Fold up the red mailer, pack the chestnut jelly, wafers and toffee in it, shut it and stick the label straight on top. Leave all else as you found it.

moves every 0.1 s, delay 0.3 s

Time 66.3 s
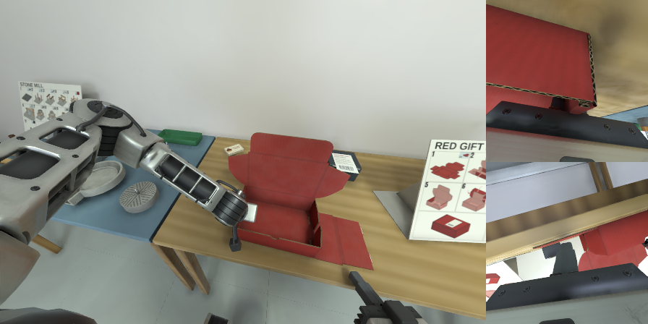C540 R568621281495540591401489500000e624556208 L498623329511585552403498523010e434539318

R505503522 L500513503501499491500
R508503534 L501513503502499494500e495510498
R510502540 L501513503502499496500
R510499538500499500500
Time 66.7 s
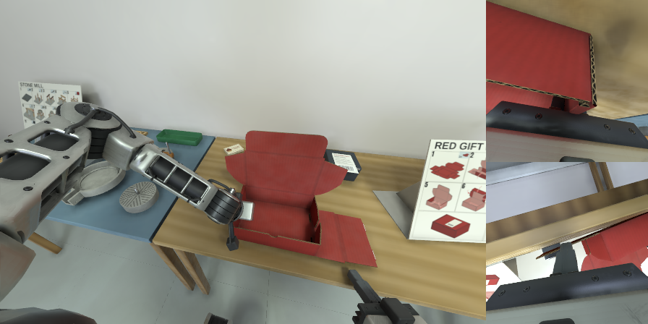C540 R568622283495540591401488500000e624557208 L498623329519584550403509522010e427540316

R508487527501496501500 L501513503503499500500
R505475515501493503500 L501513503504499503500
R499467508497492505500 L501513503505499507500
R493467506491492506500 L501513503506499510500
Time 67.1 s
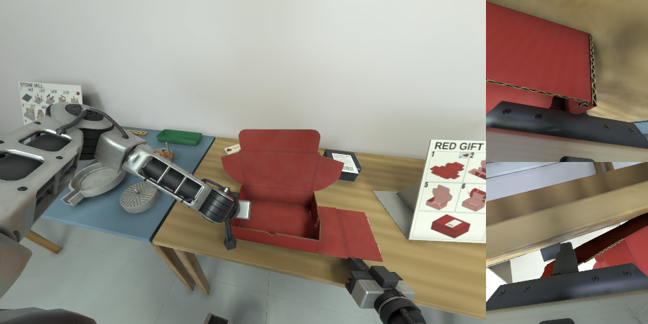C540 R572623298495540591401488499000e623560214 L498623329524584549403514522010e425539316

R491476506488494506500 L501513503506499509500
R491486505486496506500 L500513503505499506500
R491492505485497506500 L500513503505499504500
R491493504485498506510e502490511 L500513503505499504500
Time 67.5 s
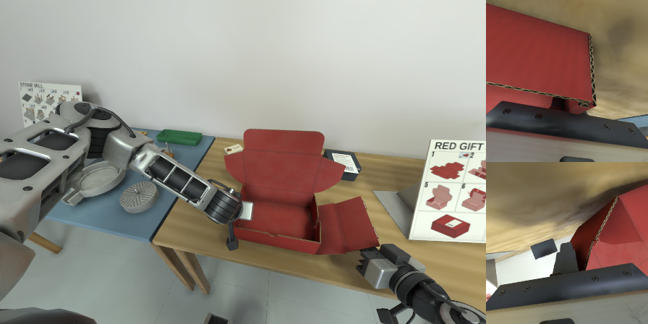C540 R571608303481545587403481489000e626547210 L498623329515585551403503523010e432539317

R492496504485497507509e502489513
R494498505484497508500
R495499505484497508500
R494501504484496509517
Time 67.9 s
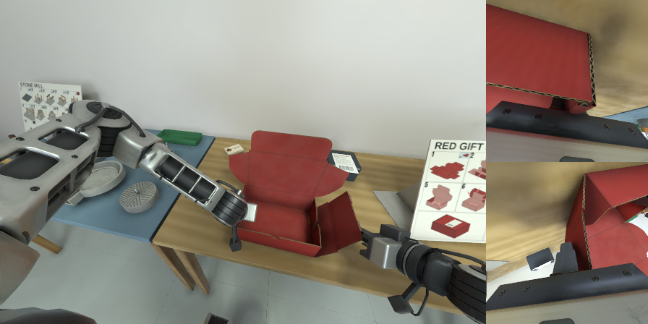C540 R568604304474559576405471490000e627544213 L498623329511585552403499523010e433539318

R494504503483496510500
R494506503481497511500
R492506504481496513521
R488507504482496516500
